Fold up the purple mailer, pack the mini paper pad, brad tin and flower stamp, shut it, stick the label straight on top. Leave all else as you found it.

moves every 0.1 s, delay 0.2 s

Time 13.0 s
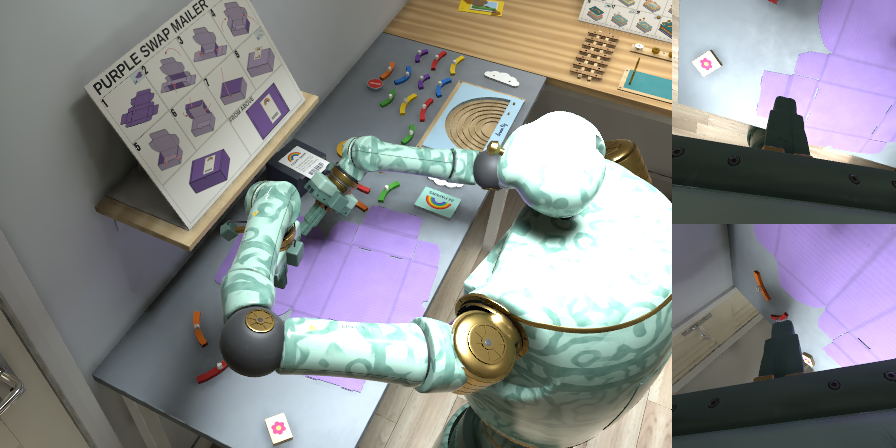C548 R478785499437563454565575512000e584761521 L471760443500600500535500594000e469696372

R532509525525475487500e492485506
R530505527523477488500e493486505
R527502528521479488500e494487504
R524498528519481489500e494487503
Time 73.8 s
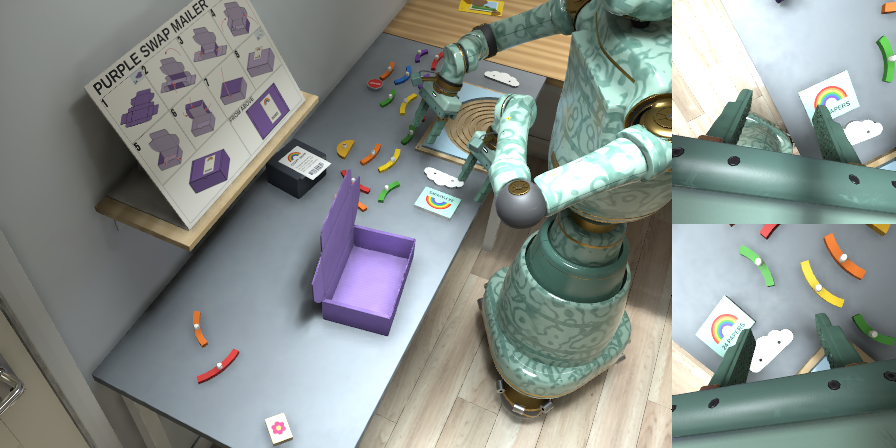C548 R552787582466593485461500592064e600763650 L576786530466593485461501592064e583732467

R499500503 L500500500500501500500
R496502522500501499500 L498503505500507499500
R492505543501501499512 L496507510500514498537
R490507554501501498500 L494508512500518498500
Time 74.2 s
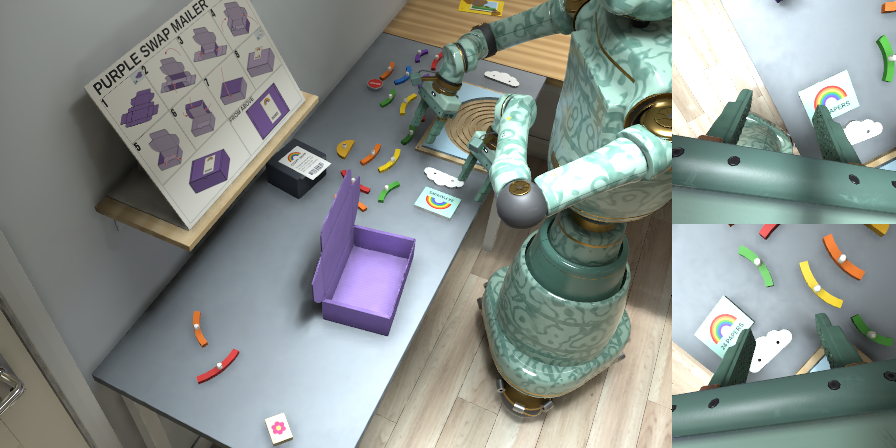C548 R552787583466593485461500592064e599763651 L576786531466593485462500592064e583732468

R490508554501501498500e525494532 L494508512500518498500
R490507554501502498500e525493528 L494509511500518498500
R489507554e523491526 L495509512500518498500
R489507554501502499500e521489524 L495509512500519498500
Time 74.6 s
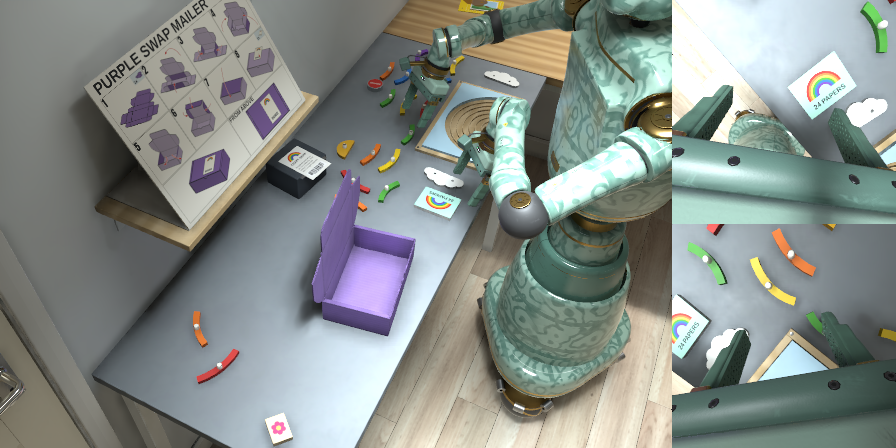C548 R548790605468594487462500593076e608760664 L573790536467594494486502599101e586739467

R490508554501502498500e519490520 L494508512500518498500e507517502
R490507554 L494508512500518498500e506516502
R490506554501501498500 L494509512500518498500e505513503
R490507554501502498500 L494509512500518498500e504510503
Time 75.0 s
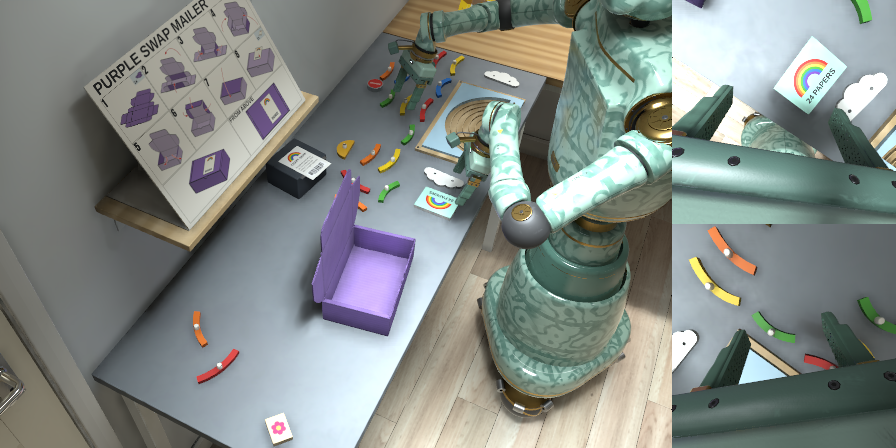C548 R543793629470595488465500593076e617756674 L571794541469595502513502599101e588747467

R489507554501502498500 L494508512500518498500e504509504
R490507553 L495508512500519497500
R490506553501502499500 L495508511500517498500
R490507553502502498500 L497505507500511499500
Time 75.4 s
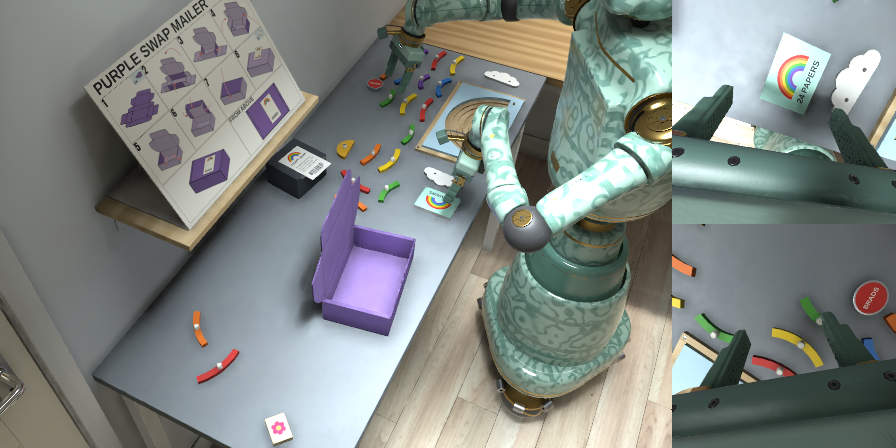C548 R539796652473596489466501594076e622752679 L568797546474596510539501592101e590751469

R489506552
R491506545501501499500
R493504534
R496502518501501500500
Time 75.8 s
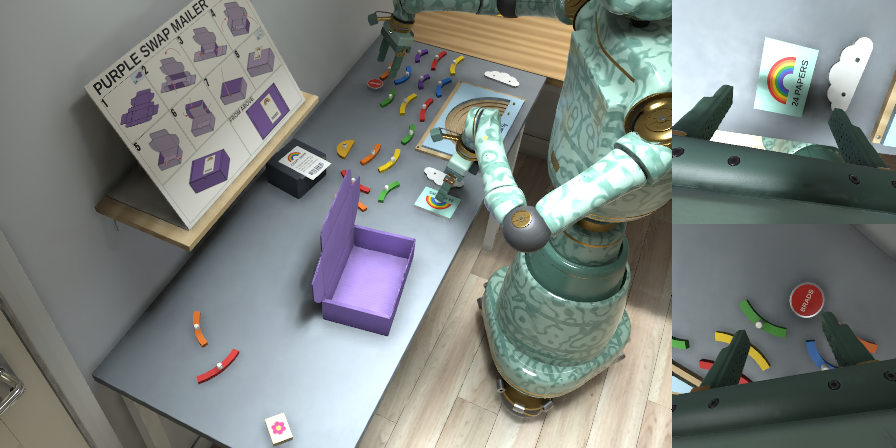C548 R535799674475596491468501595076e621750680 L567799549478597513551500586101e591753470

hold
hold
hold
hold
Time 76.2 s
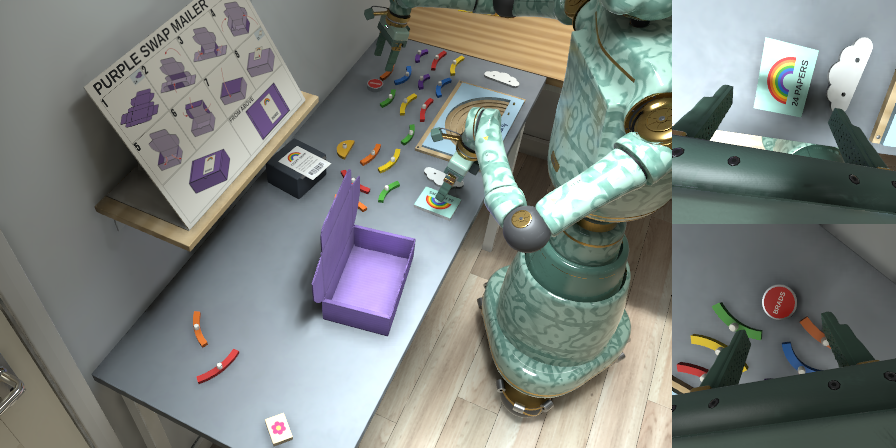C548 R534800681475596492469500595076e619750679 L567799549477597513551500586101e591753470

hold
R500499500
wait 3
R492519495 L494520504500500500494
R484538490 L488539507
R485545490 L489546506
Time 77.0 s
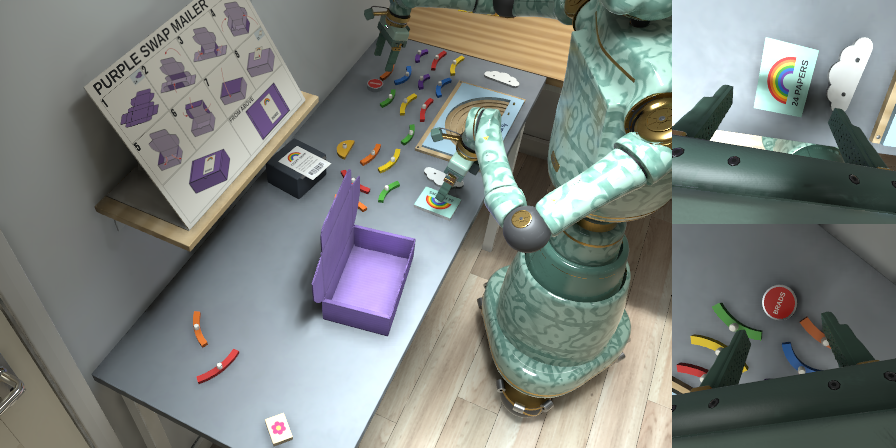C548 R534800681475596492469500595076e619750679 L567799549477597513551500586101e591753470

R491538494 L493540503
R498525498 L498526501
R500513500 L500513500
R500505500 L500505500
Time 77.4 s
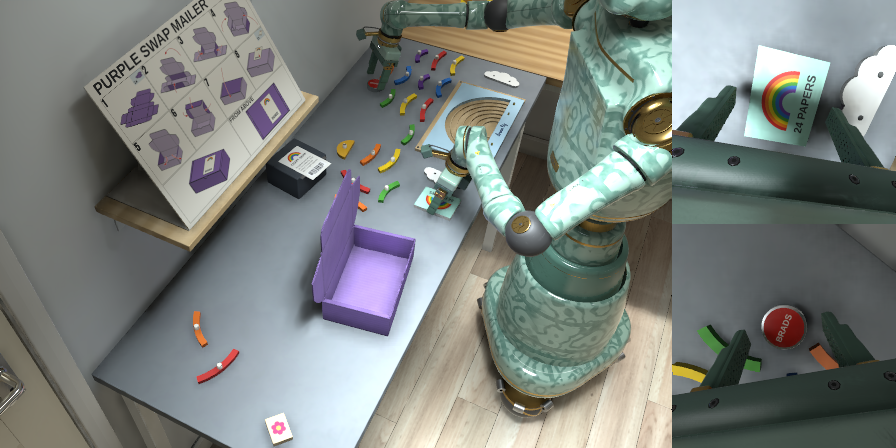C548 R528816678475597492469500595076e613756671 L563816551478597513550500586095e595761474

hold
hold
R500501500500500499460 L501501500500500500460
R500501500500500499460 L501501500499500500460
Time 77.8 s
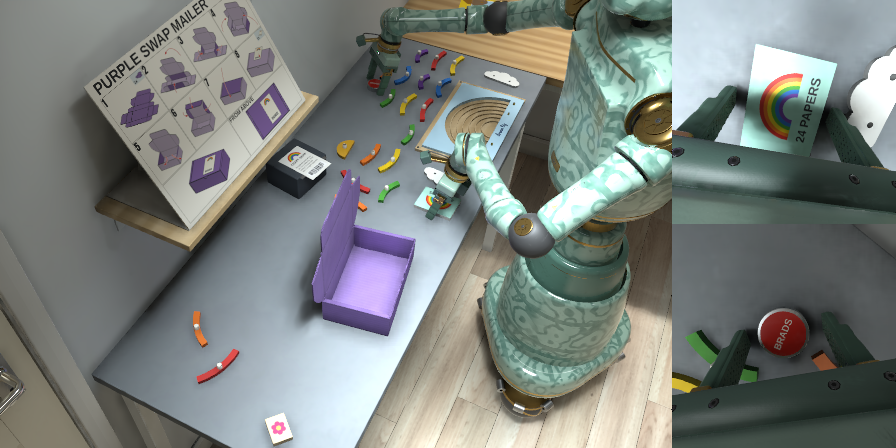C548 R528819678475596492469500595076e612757669 L563819551478597513551500586095e596763475

R500501499500500500460 L501501500499500500460
R501501499500500500490 L500501500499500500490
R500501499499500500490 L500502500500500500490
R500501499499500500490 L500502500500500500490
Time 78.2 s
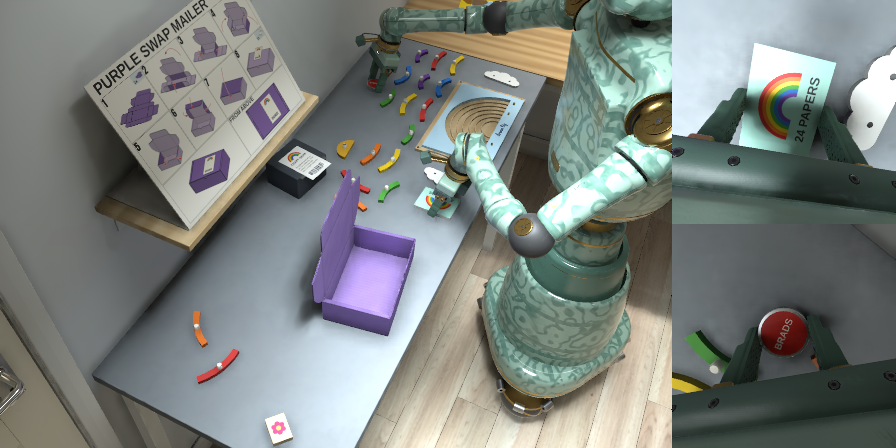C548 R528819678475597493469499595048e612757669 L563819551477597513550500586074e596763475

hold
hold
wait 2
R502481500 L502482499
R503462501500500500500 L503462498
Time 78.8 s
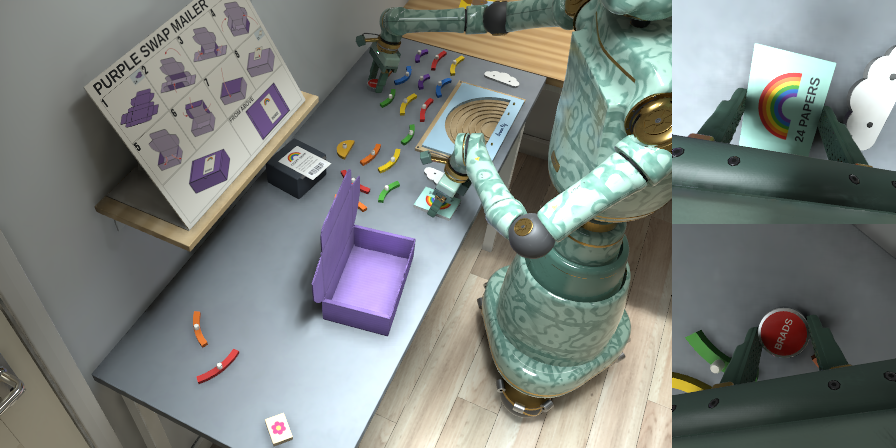C548 R528819678475597492469500595048e612757669 L563819551478597514551499586074e596763475

R506449503 L505449497
R509450503 L505450494500499500500
R506466502 L493465480500498500500
L478483466499496499500
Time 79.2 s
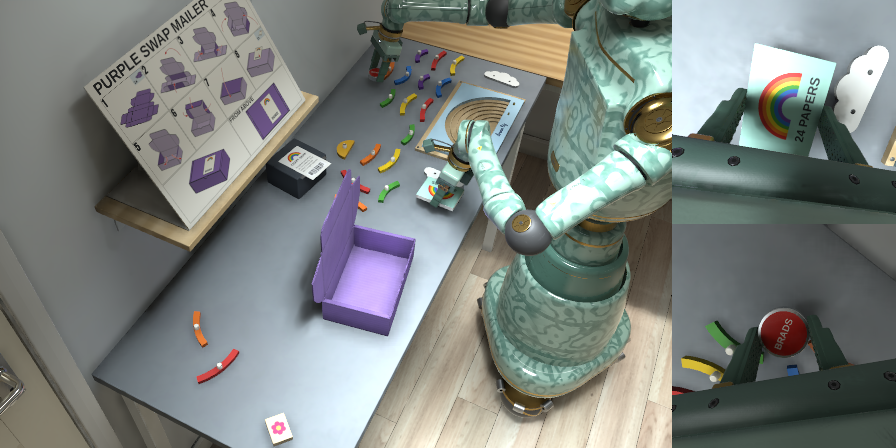C548 R529809678475597492469500595048e615753674 L564809551477596513551500586074e592757473

L470493458500495499500
R500499500 L469494457500495500500
L470494457500496501500
L471495458500496501500
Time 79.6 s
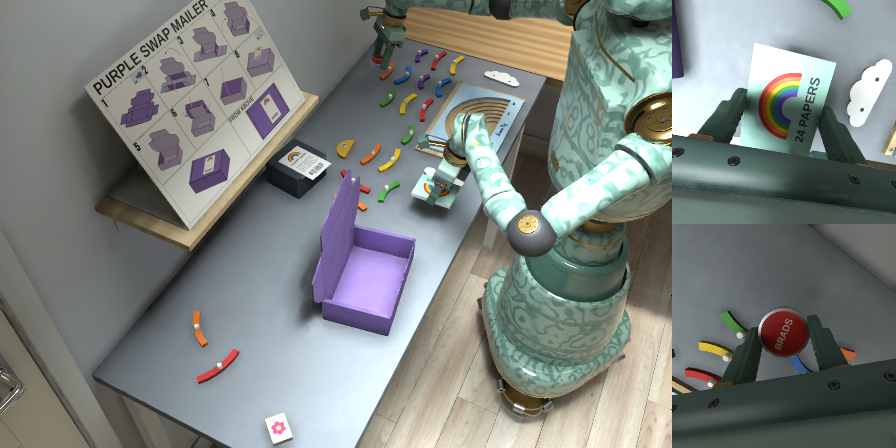C548 R531798678476597492469500595048e616750677 L557797539478597512546500589074e592750464

L470496459500495500500
L469496458500495500500
L469496458499496500500
L469497458499496501500
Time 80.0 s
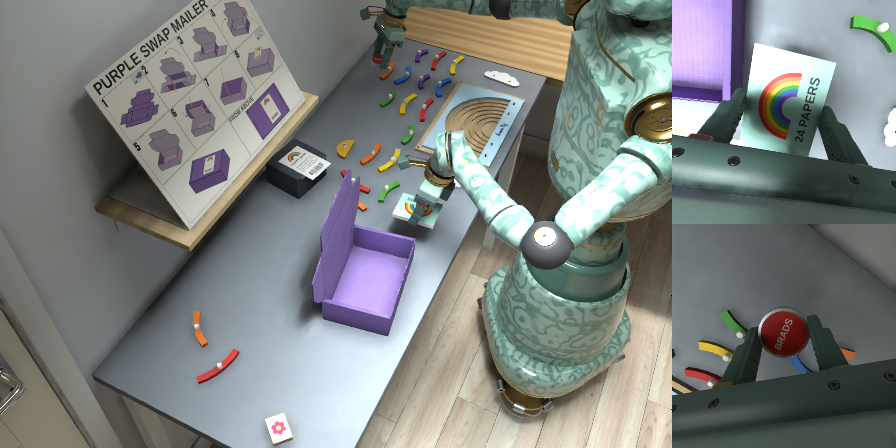C548 R531798678475597492469500595048e616750677 L544795521477597511541499591074e596747454

L468498459500495501500
L469499460500495501500
L475499467
L482499476
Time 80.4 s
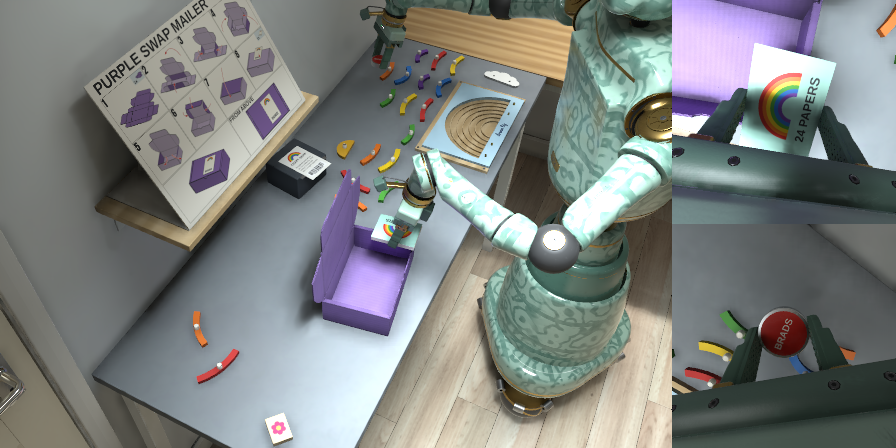C548 R531798678475597492469500595048e616750677 L532794506476597509536500593074e597744451

L490499487
L497499496500499500500
hold
hold
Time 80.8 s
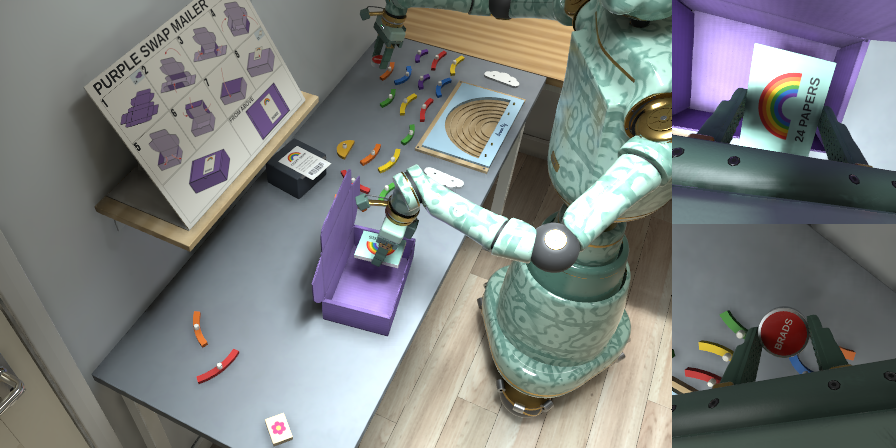C548 R531798678475597492469500595048e616750677 L522794493475597509533500595074e597743450

hold
hold
L501500501
hold
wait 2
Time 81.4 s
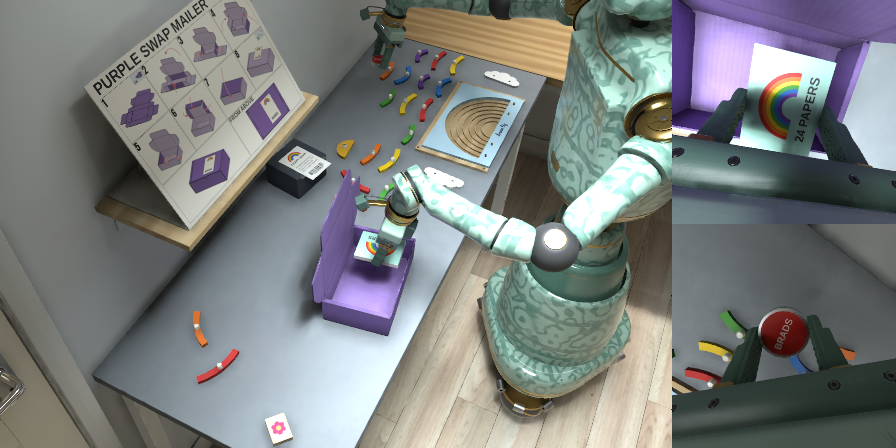C548 R531798678475597492469500595048e616750677 L522794493475597508532500595074e597743450

L497517503
L495535506
L496546505
L499544501
